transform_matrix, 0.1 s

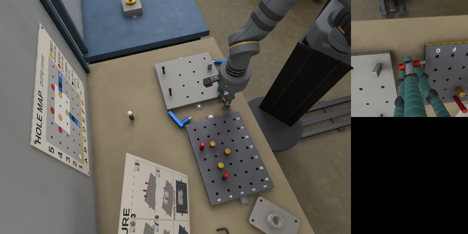R 480 -204 900, 0 0 -100, -8 100 0, 24. Base. Camera 923 -52 1606, -34 -33 -88, -64 77 -4
matrix: -0.997 -0.075 -0.002 0.480 -0.075 0.997 -0.003 -0.204 0.002 -0.003 -1.000 0.900; gripper: 0.024
base: 0.000 0.000 0.000

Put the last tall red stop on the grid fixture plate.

matrix: -0.893 -0.451 -0.001 0.499 -0.451 0.893 -0.003 -0.184 0.002 -0.003 -1.000 0.920; gripper: 0.001
